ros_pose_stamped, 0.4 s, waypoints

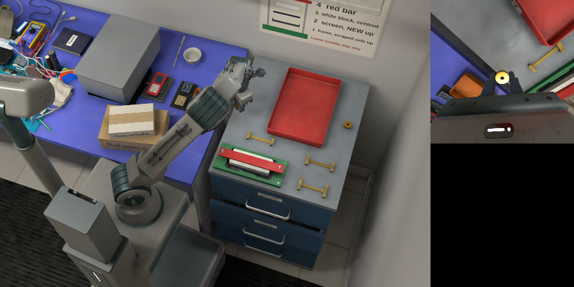R 549 -143 82, 1 1 -100, -55 -84 -1, 28. Base. Camera -461 -603 1689, 44 25 -86, 43 -90 -4
pose: {position: {x: 0.5486, y: -0.1430, z: 0.0818}, orientation: {x: -0.958, y: 0.286, z: -0.006, w: 0.005}}
gripper: {position: 0.0284}
base: {forward: 0.0000, left: 0.0000, turn_left: 0.000}

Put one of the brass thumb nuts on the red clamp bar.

pose: {position: {x: 0.4242, y: -0.1574, z: 0.0925}, orientation: {x: -0.966, y: 0.258, z: -0.004, w: 0.004}}
gripper: {position: 0.0000}
